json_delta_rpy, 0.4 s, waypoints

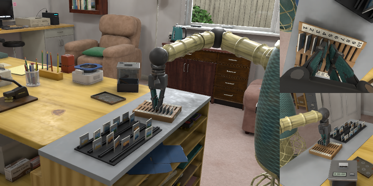R 643 -50 58, -3 1 -100, 100 9 -3, 10. Camera 123 1116 550, 44 -84 -32, -88 -48 3

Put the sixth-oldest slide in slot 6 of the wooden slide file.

{"arm": {"position": {"x": -1.5, "y": 3.3, "z": 33.4}}}
